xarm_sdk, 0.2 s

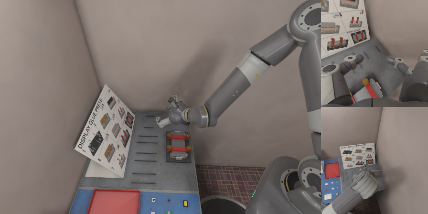R 657 -20 195, 82 -3 -58, 8 -98 17, 59, tips 0 -42 167, 30 125 157, 0 40 169, -30 124 157. Base. Camera 274 421 810, 49 -53 -70, -72 -70 3
arm.set_servo_cartesian([657.0, -20.4, 194.8, 163.2, -52.9, 18.4])
arm.set_gripper_position(331)
arm.move_thumb(0.0, -42.2, 167.1)
arm.move_index(30.3, 124.6, 157.2)
arm.move_middle(0.0, 40.4, 169.0)
arm.move_ring(-30.3, 124.4, 157.2)
base.move(0.0, 0.0, 0.0)

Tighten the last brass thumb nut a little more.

finish()
